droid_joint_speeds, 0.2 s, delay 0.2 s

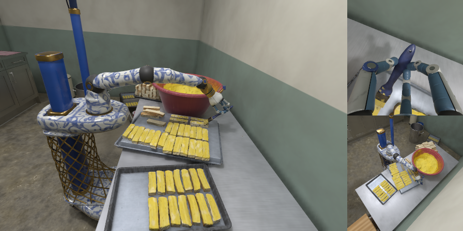R joints 22 69 56 55 97 -36 -42, 863 -11 1022, 74 -3 -68, -11 -99 -8, 16, tips 0 -26 147, 7 9 142, -7 9 142. Torso joints 583. Base. Camera 455 -985 1489, 7 88 -47, 100 -4 7

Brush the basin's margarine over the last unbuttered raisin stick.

[-0.02, 0.03, 0.02, -0.08, 0.03, -0.02, -0.07, 1.00, 0.000, 0.000, 0.000, 0.000, 0.000, 0.000, 0.000, 0.000, 0.000, 0.000, 0.000, 0.000, 0.00]
